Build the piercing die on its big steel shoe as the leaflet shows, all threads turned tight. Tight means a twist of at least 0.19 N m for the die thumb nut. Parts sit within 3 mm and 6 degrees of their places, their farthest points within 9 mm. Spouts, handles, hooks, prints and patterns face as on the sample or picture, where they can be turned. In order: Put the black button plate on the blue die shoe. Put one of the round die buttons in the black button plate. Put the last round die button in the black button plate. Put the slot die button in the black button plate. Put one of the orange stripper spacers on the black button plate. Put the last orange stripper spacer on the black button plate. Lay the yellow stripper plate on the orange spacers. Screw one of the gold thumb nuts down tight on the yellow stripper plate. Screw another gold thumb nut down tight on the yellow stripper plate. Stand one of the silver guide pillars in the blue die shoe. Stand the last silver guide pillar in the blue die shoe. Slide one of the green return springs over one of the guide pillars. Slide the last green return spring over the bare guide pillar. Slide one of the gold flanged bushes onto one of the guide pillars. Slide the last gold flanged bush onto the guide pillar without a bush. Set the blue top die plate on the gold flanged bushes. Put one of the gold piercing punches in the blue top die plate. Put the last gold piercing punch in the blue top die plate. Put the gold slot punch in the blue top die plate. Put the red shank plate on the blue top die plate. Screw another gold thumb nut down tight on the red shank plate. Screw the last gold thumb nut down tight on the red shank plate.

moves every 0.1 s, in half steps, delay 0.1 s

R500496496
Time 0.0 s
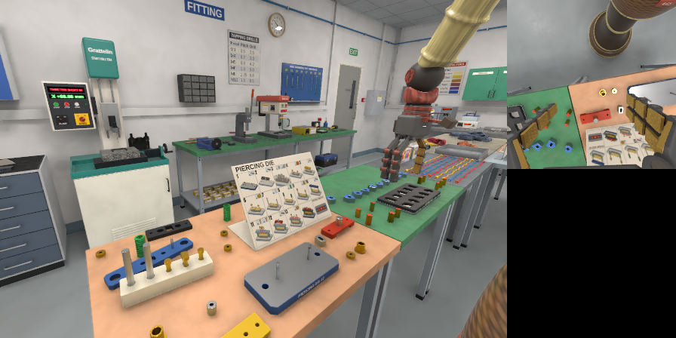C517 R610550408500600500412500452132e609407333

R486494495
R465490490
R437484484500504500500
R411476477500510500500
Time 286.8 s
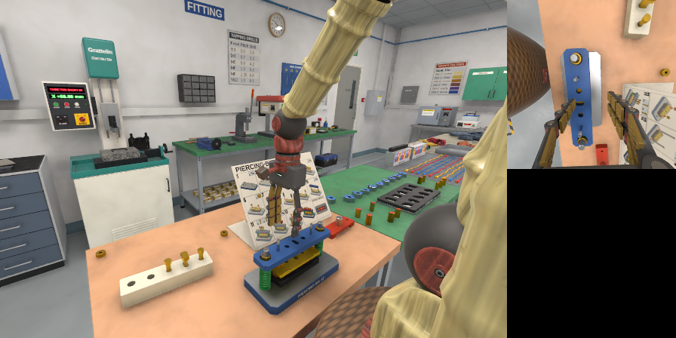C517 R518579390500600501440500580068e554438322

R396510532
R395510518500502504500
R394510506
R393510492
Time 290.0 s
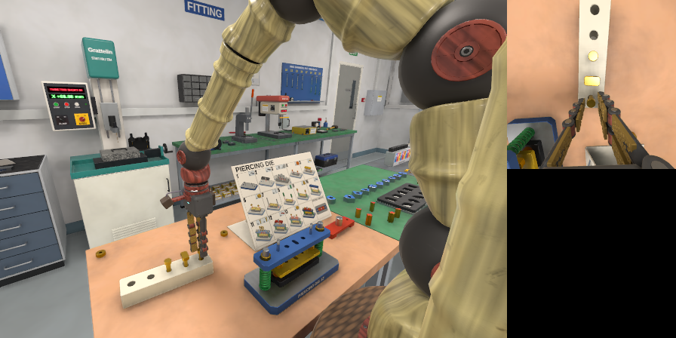C517 R461600390499600501441499581023e518455342

hold
hold
hold
hold
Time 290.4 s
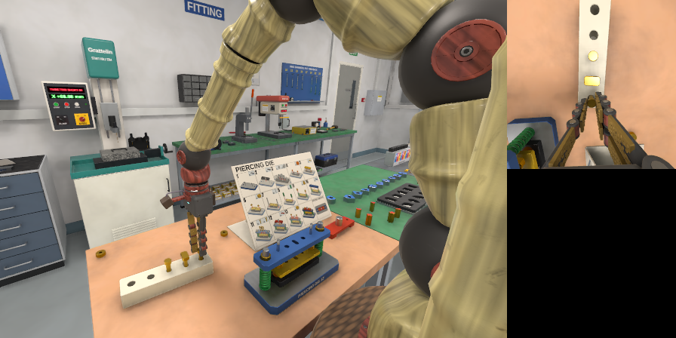C517 R461600390499600501441499581016e518455342

hold
R504478498
R504460498
R502446500
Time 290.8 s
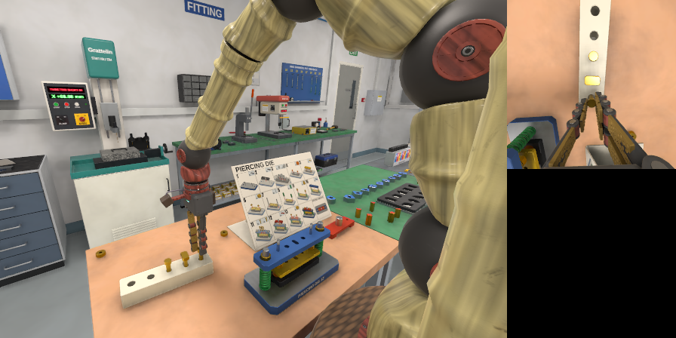C517 R461597390499600501441499581016e519454342

R506442498
R520432497
R538426494
R565432488
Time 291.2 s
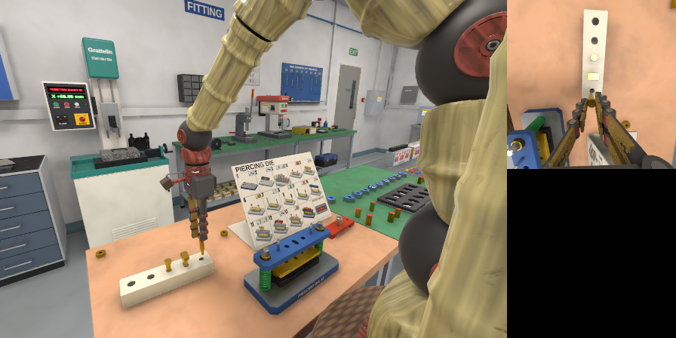C517 R463585389499600501441499581016e524449337

R589442483500498500500
R601454480
R605464480
R605472480
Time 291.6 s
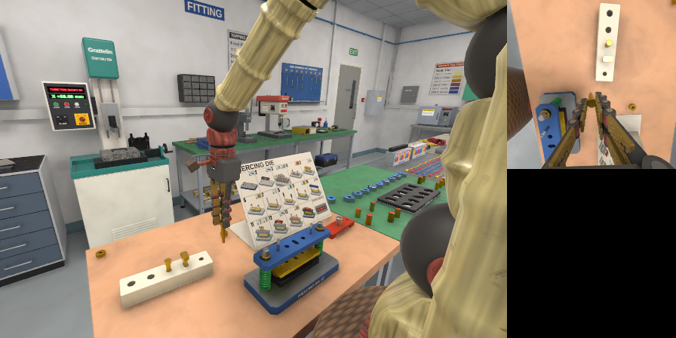C517 R481574386498600501441498580016e539441328

R605474482500498500500
R607476480
R607476480
R605480480
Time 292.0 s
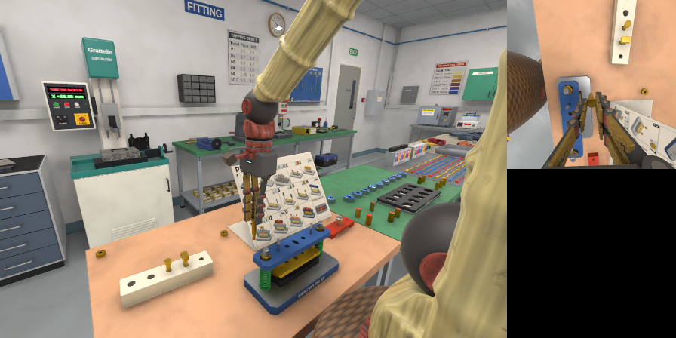C517 R503569383497600501440497580016e554437316

R599486482
R577500485
R552510491
R526516496
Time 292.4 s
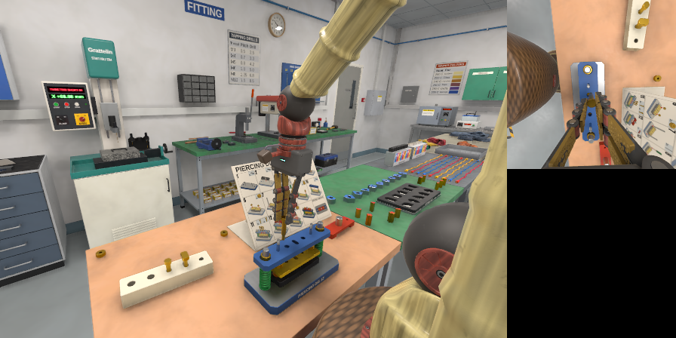C517 R521568379497600501440497580016e562435305

R510512499
R502506500
R502500498
hold
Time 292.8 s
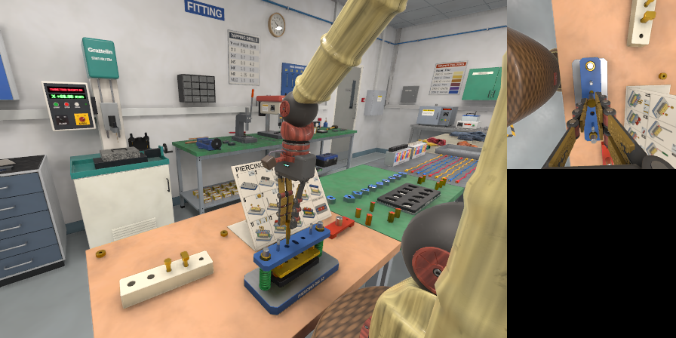C517 R522570380498600501440498580016e562436306

hold
hold
hold
hold
hold
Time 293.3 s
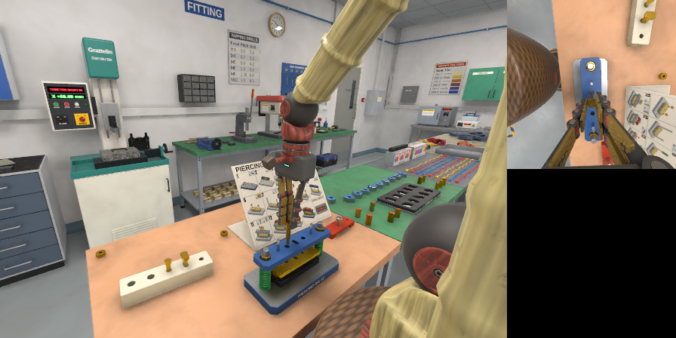C517 R523570379498600501440498580016e562436306

hold
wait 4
R502502500
R502506502
R502510502
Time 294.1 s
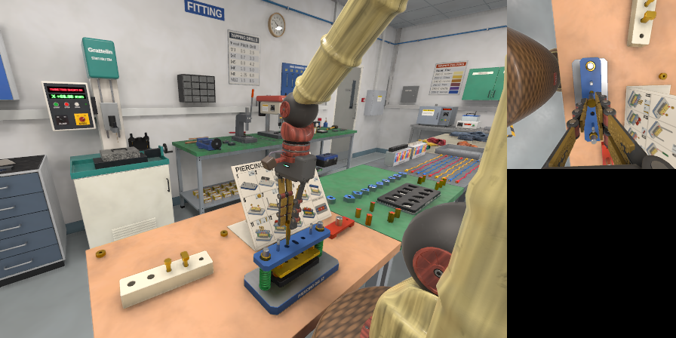C517 R522571379498600501440498580016e562436306

R502512500
R502520498
R502528498
R502536498502500502500
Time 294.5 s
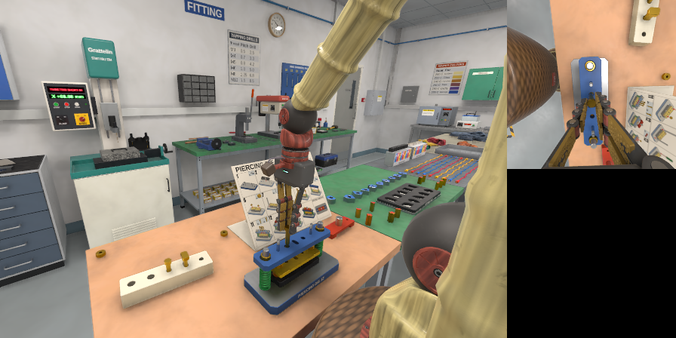C517 R522575380498600501440498580016e561436309

R502540498
R504538498502500500500
R502532500
R502522500
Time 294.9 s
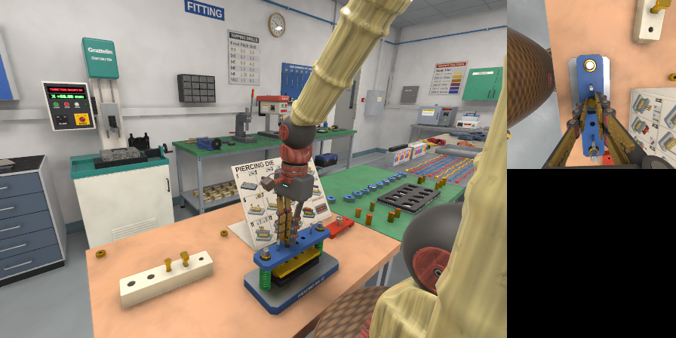C517 R522584380498600502440497580016e558438314

R502512500
R502508498
hold
hold
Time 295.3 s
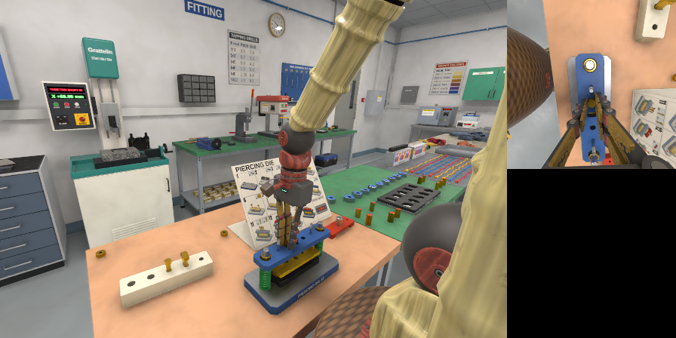C517 R522586380498600502440497580016e556439317

R502508498
R504512498
R504516498
R504518498
hold
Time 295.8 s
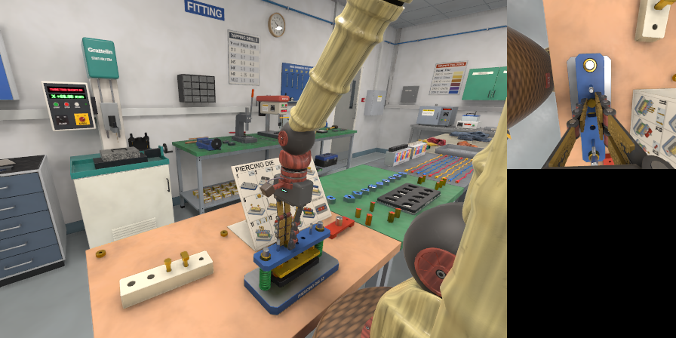C517 R522586380498600502440497580016e556439318

hold
R502508498
R502502500500500502512
R502500500
hold
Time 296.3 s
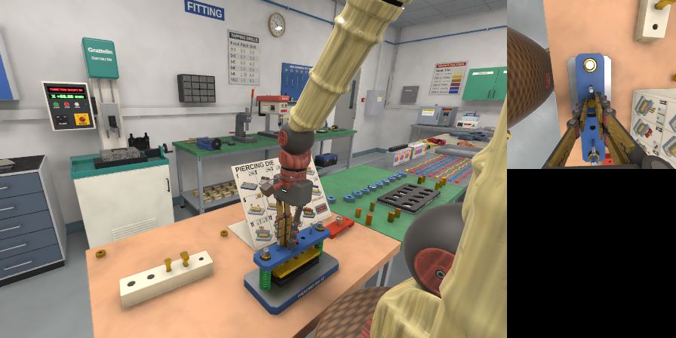C517 R522586380498600502440498580016e556439318

hold
hold
hold
R504498496
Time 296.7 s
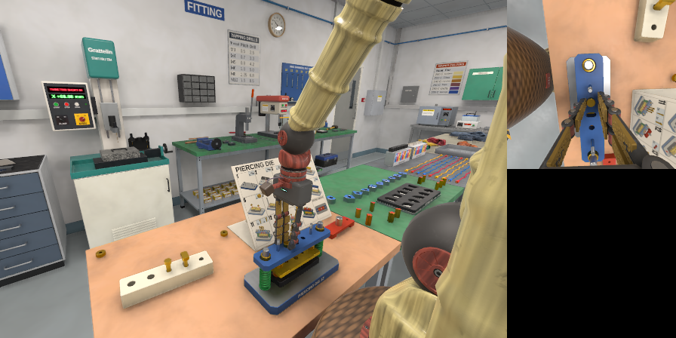C517 R522586380498600502440497580027e556439317

R504482498
R500460498502498500500
R482436499502492500500
R460428496500486500506
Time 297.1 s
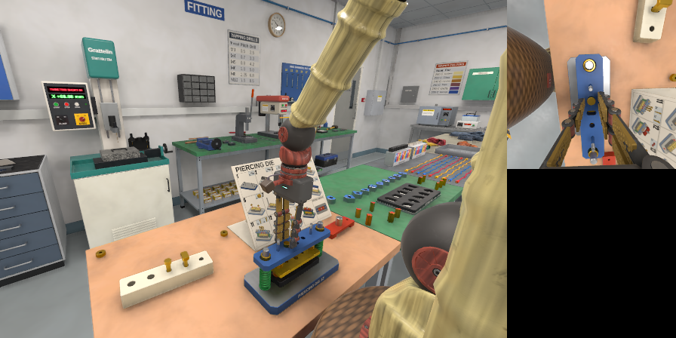C517 R522583380498600502439497579028e558438314

R432444498498478500500
R412470499498472500500
R400494502498470500500
R398508500498470500500
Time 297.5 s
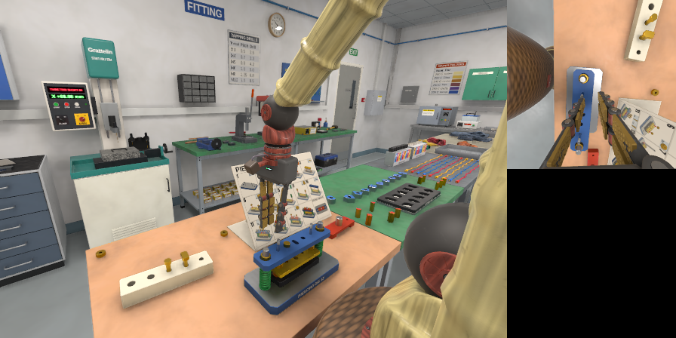C517 R509572379498600502428497570028e557436312

R400516498498470500500
R402518496498470502500
R402520496500470502500
R402522498500470502500
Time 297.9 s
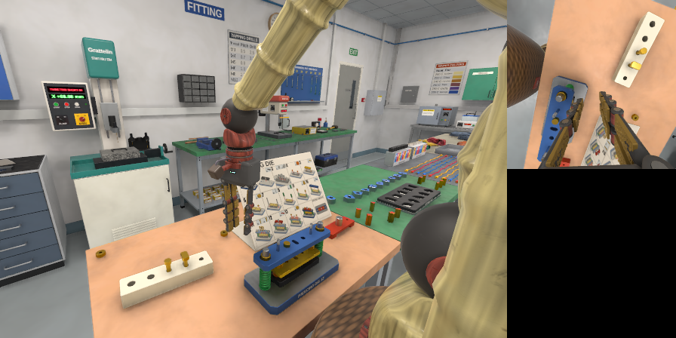C517 R487575379499600501415499553034e546439321

R400522498498470502500
R400522498498470502500
R400522498500470502500
R402524498500472500500
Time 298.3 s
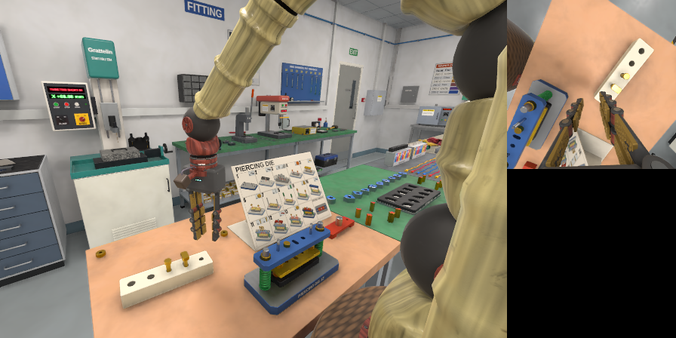C517 R466579378500600500406500533034e531444329

R408528497500476502500
R416530499500482502500
R438528500500490502500
R460526498
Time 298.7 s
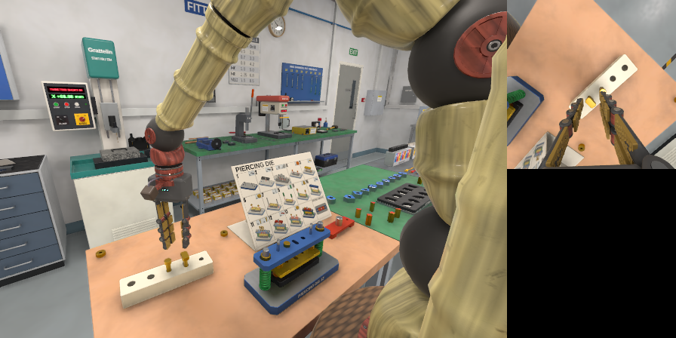C517 R447585378501600500401500517034e517451334

R484520499
R498512498
R504506500
hold
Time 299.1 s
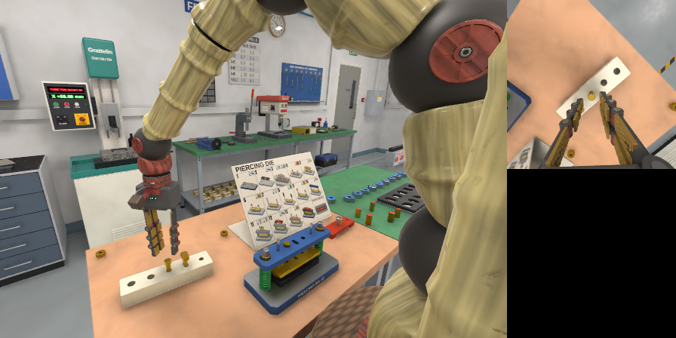C517 R441590378500600500401500515034e512454335

R502500500
hold
hold
hold
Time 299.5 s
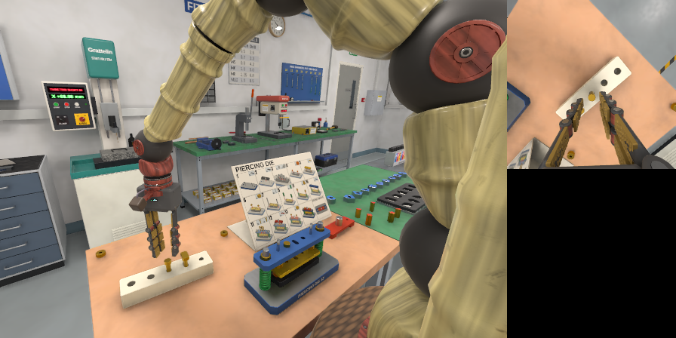C517 R441591378500600500401500515034e511455336

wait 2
R502512500
R500528500
R500534500
R500526500
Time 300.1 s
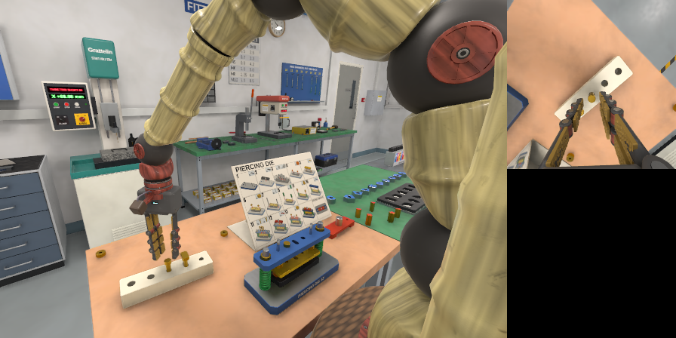C517 R441594378500600500401500515034e510456337

R504518498
R504508498
R504502498
hold
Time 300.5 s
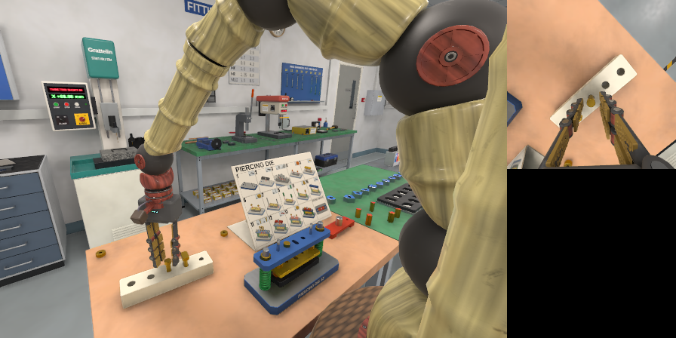C517 R441599378500600500401500515034e508458338

hold
R502496500500498500466
hold
hold
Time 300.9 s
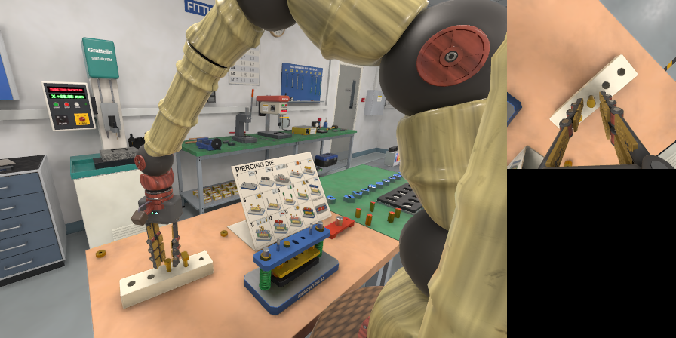C517 R441600378500600500401500515034e507459338

hold
hold
hold
hold
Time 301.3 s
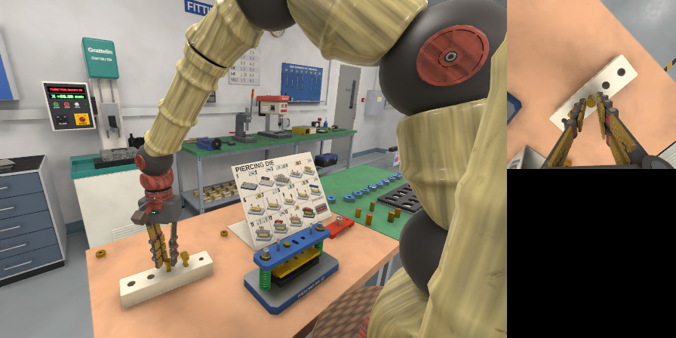C517 R441599378500600500401500514018e507459338

hold
hold
hold
hold
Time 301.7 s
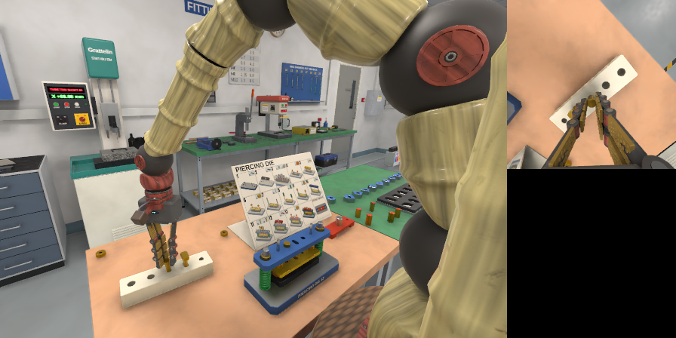C517 R441599378500600500401500514016e507459338

hold
R502478500
R502458500
R504444500
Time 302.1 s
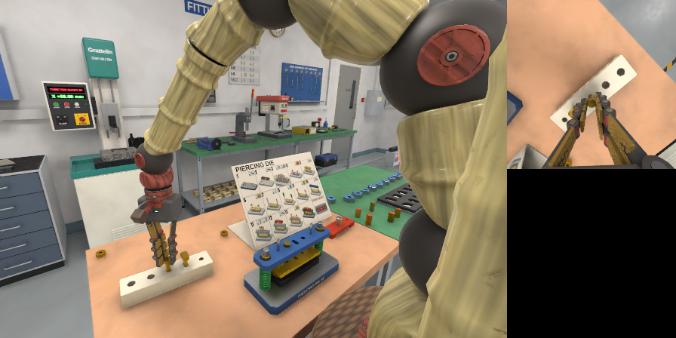C517 R440597378500600500401500514016e508458338

R506442498
R518434499500496500500
R536426500500488500500
R566434498500472500500
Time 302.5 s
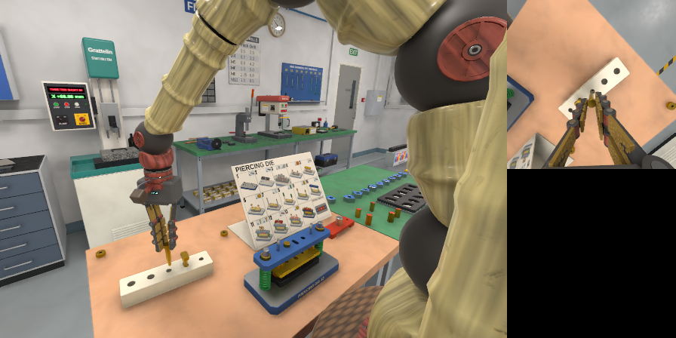C517 R443585378500600500401500512016e514452334

R590448499500458500500
R604464498500448500500
R608474500500444498500
R608482502500442496500
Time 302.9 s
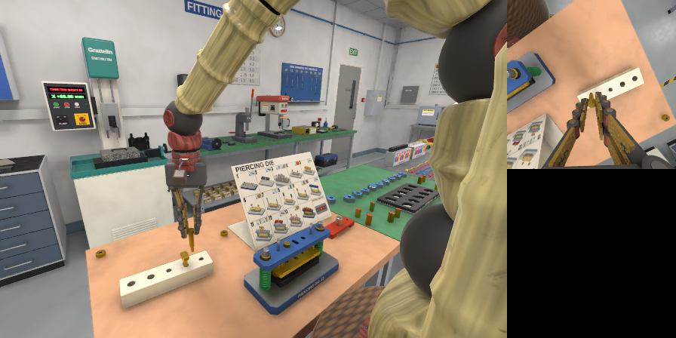C517 R461575378498600500402498481016e529444329

R608484504500442498500
R609484506500444498500
R611482508500444498500
R609482512500442498500
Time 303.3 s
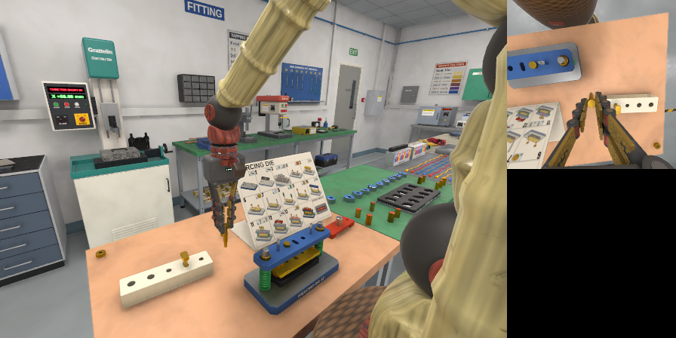C517 R483572379498600500418498443016e543439323

R609482516500442498500
R607482518502442496500
R607484520502444496500
R607484522502444498500
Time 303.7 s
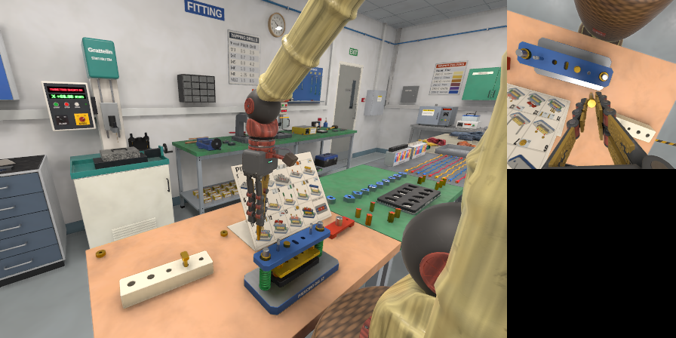C517 R505569383498600499448499415016e554437316

R607484522500444498500
R605488522500452498500
R599496520502466496500
R577506516502482496500
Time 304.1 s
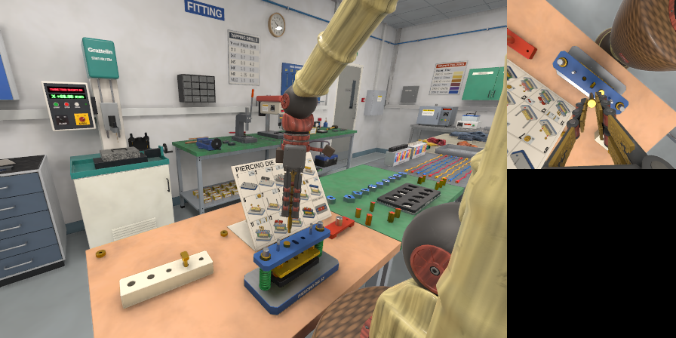C517 R527566388498600499481499402016e560436311

R551514511
R524516505500498498500
R508512502
R502506500
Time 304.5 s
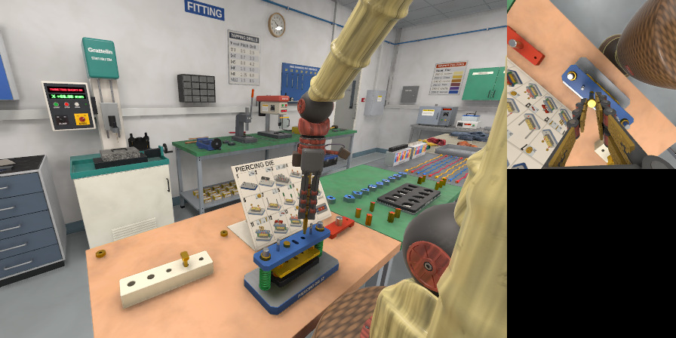C517 R536569390499600499487499401016e561436311

hold
hold
hold
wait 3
R500502496
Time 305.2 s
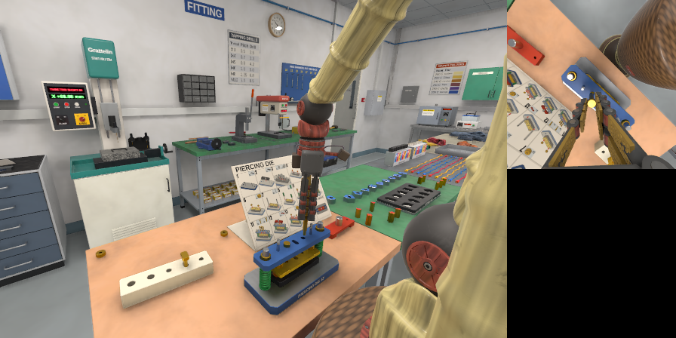C517 R536570390500600499487499401016e561436312

R498506496
R498510496
R500512498
R502518498
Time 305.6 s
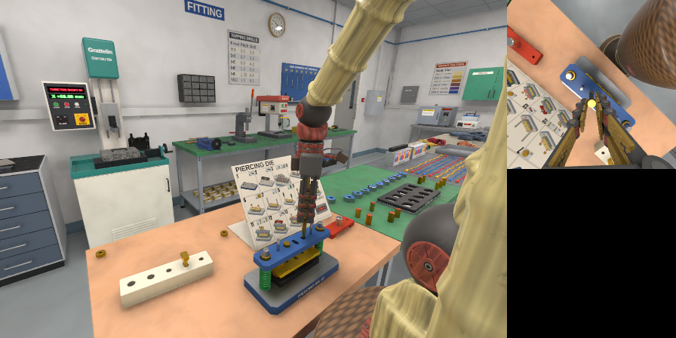C517 R535572390500600499487499401016e560436313

R502526500
R502536500
R502540498
R502538498
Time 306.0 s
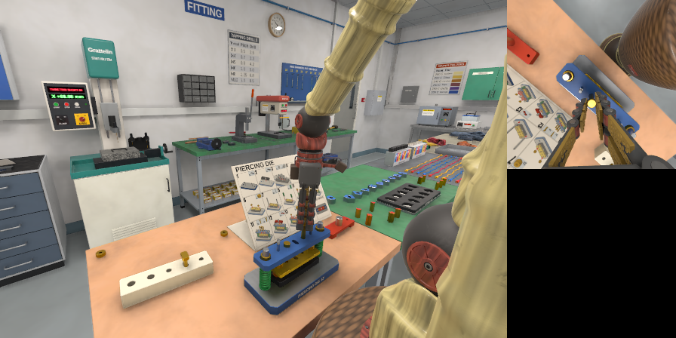C517 R535579390500600499487499401016e559438318

R502532498
R502524498
R502514498
R502506498
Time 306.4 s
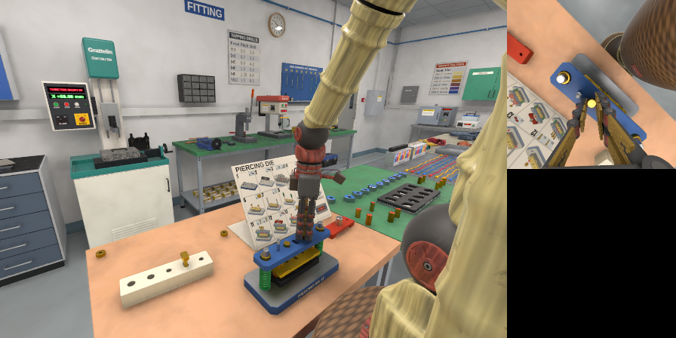C517 R535586390500600499487499401016e557439323

R502504498
hold
hold
R502502500
R502500500498500502512
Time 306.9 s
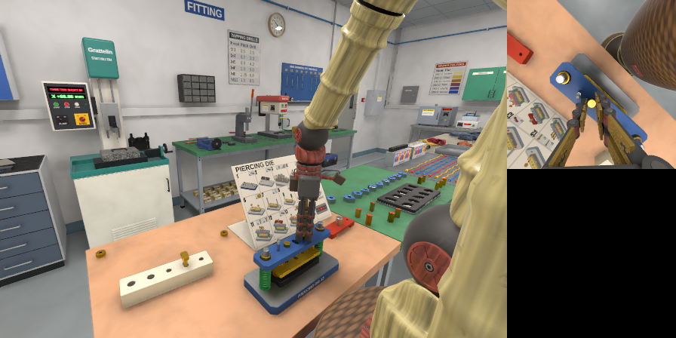C517 R535586390500600499487499401016e557440323

hold
R502500500500500500500
hold
hold
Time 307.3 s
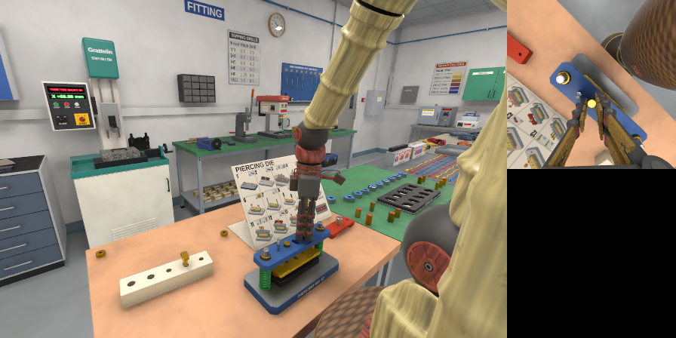C517 R535586390500600499487499401018e557440324

R502500498
R502496496
R500478496
R492458498500498500500
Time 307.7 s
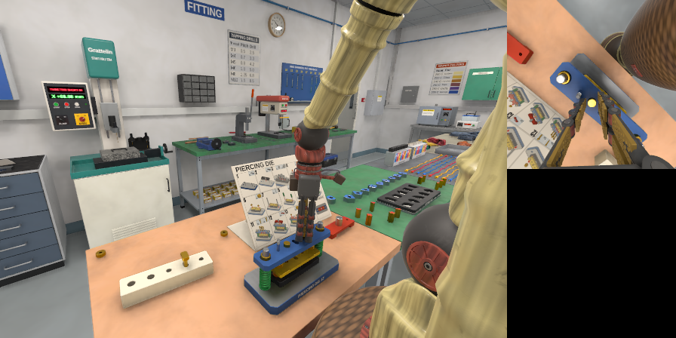C517 R535586390500600499487499401028e557440323

R460448500500492500500
R428454500500484500519
R402474502500476500500
R392496500500472502500
